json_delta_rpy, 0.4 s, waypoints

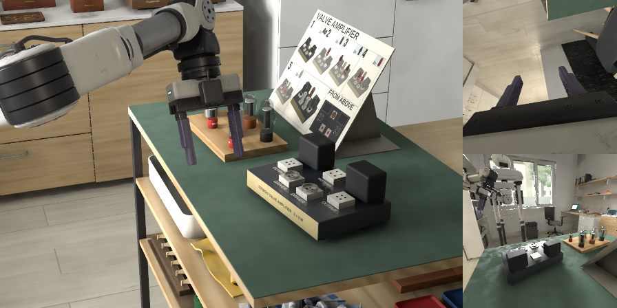R 657 -135 274, 7 -43 -90, 99 13 1, 70. Base. Camera 404 -1234 773, 23 89 -41, 97 -25 0

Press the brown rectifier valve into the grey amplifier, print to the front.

{"arm": {"position": {"x": 13.7, "y": 9.3, "z": -5.5}, "rotation": {"roll": -7.4, "pitch": -0.8, "yaw": 39.9}}}
